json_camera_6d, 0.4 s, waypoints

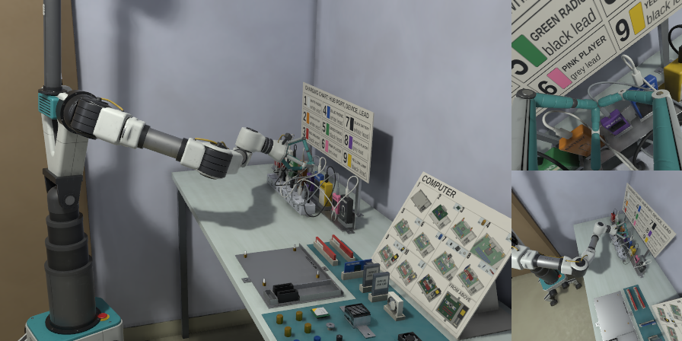R 234 -21 2258, 90 32 31, -26 94 -22, 2, tips 0 -6 166, 9 4 168, -6 1 167. Base. Camera 796, 1 -95 -31
{"arm": {"position": [0.234, -0.021, 2.258], "rotation": [0.360, -0.120, -0.925, -0.260, 0.940, -0.223], "gripper": 0.002, "thumb": [0.000, -0.006, 0.166], "index": [0.009, 0.004, 0.168], "middle": [-0.006, 0.001, 0.167]}, "base": [0.000, 0.000, 0.000]}

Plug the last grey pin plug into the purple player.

{"arm": {"position": [0.229, -0.008, 2.260], "rotation": [0.363, -0.113, -0.925, -0.342, 0.907, -0.245], "gripper": 0.000, "thumb": [0.000, -0.002, 0.165], "index": [0.001, 0.001, 0.164], "middle": [-0.001, 0.001, 0.164]}, "base": [0.000, 0.000, 0.000]}
